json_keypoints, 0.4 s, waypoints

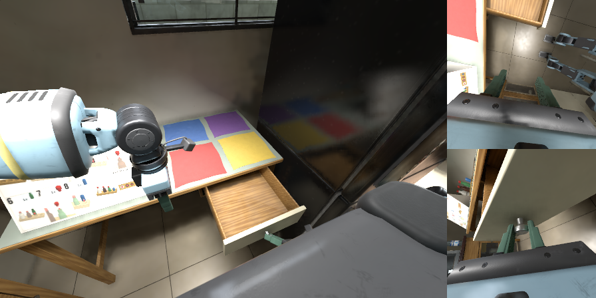R 296 -303 703, 78 45 -44, 1 -71 -70, 27. L 405 19 1044, -1 0 -100, -100 1 1, 61. Base. Head -22 42. Camera 131 -31 1418, 69 -28 -67, -37 -93 0
{"right": {"points": [202.4, -356.5, 756.7, 295.3, -285.9, 720.0, 295.7, -319.5, 686.8]}, "left": {"points": [406.4, 18.8, 1163.5, 364.8, 19.1, 1043.9, 445.6, 18.3, 1043.1]}, "base": [0.0, 0.0, 0.000], "head": [-0.384, 0.732]}

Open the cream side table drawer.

{"right": {"points": [185.0, -358.3, 757.7, 277.3, -296.9, 710.5, 277.4, -311.2, 696.5]}, "left": {"points": [405.1, 19.0, 1164.0, 363.7, 19.1, 1044.4, 444.5, 18.3, 1043.7]}, "base": [0.1, 0.0, 0.000]}
